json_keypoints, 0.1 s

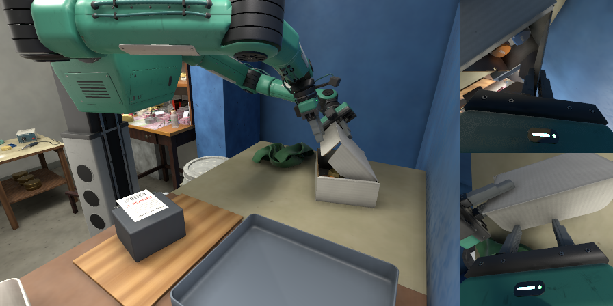R 610 156 150, 39 -3 -92, -7 -100 0, 60. L 690 190 139, 27 -88 -38, 73 -6 68, 9. Base. Camera 577 -650 396, -30 88 -37, 95 31 -3
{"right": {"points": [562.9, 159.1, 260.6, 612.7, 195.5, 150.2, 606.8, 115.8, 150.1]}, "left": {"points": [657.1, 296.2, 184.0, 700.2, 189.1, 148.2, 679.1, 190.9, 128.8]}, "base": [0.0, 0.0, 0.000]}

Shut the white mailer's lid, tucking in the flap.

{"right": {"points": [567.7, 158.5, 236.1, 620.2, 194.1, 126.7, 614.2, 114.4, 127.0]}, "left": {"points": [651.3, 297.0, 178.0, 695.7, 189.6, 145.4, 677.4, 191.1, 126.3]}, "base": [0.0, -0.1, 0.000]}
